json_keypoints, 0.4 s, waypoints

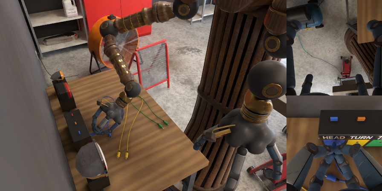R 660 -215 63, 75 -10 -65, -55 -64 -54, 7, tips 0 -13 177, 11 0 177, 1 14 178, -13 0 178. L 467 385 355, -1 0 -100, 46 -89 0, 195, tips 0 110 179, 110 0 179, 0 -110 179, -110 0 179. Camera 890 531 898, -44 -63 -63, -81 58 -1
{"right": {"points": [570.1, -202.9, 141.8, 667.5, -206.0, 70.6, 652.9, -223.1, 56.3], "thumb": [0.0, -12.7, 177.1], "index": [11.3, -0.3, 176.7], "middle": [1.1, 13.6, 178.5], "ring": [-13.0, -0.1, 178.2]}, "left": {"points": [467.6, 384.9, 475.4, 516.6, 289.5, 355.0, 417.3, 480.6, 355.7], "thumb": [0.0, 109.8, 178.8], "index": [109.8, 0.0, 178.8], "middle": [0.0, -109.8, 178.8], "ring": [-109.8, 0.0, 178.8]}}

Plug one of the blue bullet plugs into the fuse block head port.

{"right": {"points": [585.0, -207.3, 143.8, 681.0, -212.8, 71.4, 670.1, -225.6, 60.6], "thumb": [0.0, -10.7, 176.0], "index": [7.9, -0.4, 174.3], "middle": [0.4, 7.0, 175.1], "ring": [-6.3, -0.2, 174.3]}, "left": {"points": [468.0, 384.3, 475.4, 517.0, 288.8, 355.1, 417.7, 480.0, 355.8]}}
